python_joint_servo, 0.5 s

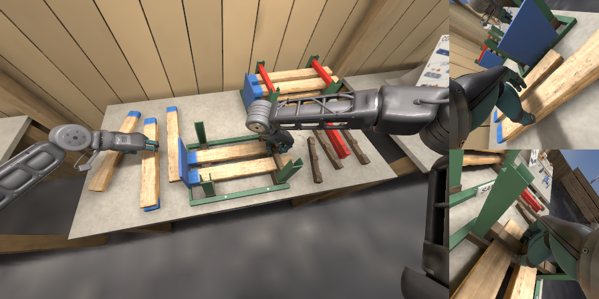R joints 116 34 -131 103 95 -96 146, 483 -263 82, -16 2 -99, 0 -100 -2, 28, tips 14 25 124, 24 68 125, 6 68 125, -10 42 57. L joints 85 63 -93 97 113 -50 -70, 574 251 85, 31 1 -95, -5 100 0, 66, tips 15 -6 124, 24 -87 125, 6 -87 126, -10 -40 66. Torso joints 318. Base. Head -10 60. Camera 226 -12 606, 49 -9 -87, -17 -98 0
right.servo_j([2.029, 0.587, -2.287, 1.791, 1.666, -1.683, 2.546])
right.gripper.move(0.028)
right.move_thumb(0.014, 0.025, 0.124)
right.move_index(0.024, 0.068, 0.125)
right.move_middle(0.006, 0.068, 0.125)
right.move_ring(-0.010, 0.042, 0.057)
left.servo_j([1.490, 1.096, -1.615, 1.685, 1.968, -0.873, -1.221])
left.gripper.move(0.066)
left.move_thumb(0.015, -0.006, 0.124)
left.move_index(0.024, -0.087, 0.125)
left.move_middle(0.006, -0.087, 0.126)
left.move_ring(-0.010, -0.040, 0.066)
torso.move(0.318)
base.move(0.000, 0.000, 0.000)
head.move(-0.175, 1.046)

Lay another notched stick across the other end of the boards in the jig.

right.servo_j([2.068, 0.609, -2.274, 1.816, 1.664, -1.709, 2.505])
right.gripper.move(0.032)
right.move_thumb(0.015, 0.023, 0.124)
right.move_index(0.024, 0.070, 0.125)
right.move_middle(0.006, 0.070, 0.126)
right.move_ring(-0.010, 0.040, 0.066)
left.gripper.move(0.067)
left.move_thumb(0.015, -0.005, 0.124)
left.move_middle(0.006, -0.087, 0.125)
left.move_ring(-0.010, -0.040, 0.065)
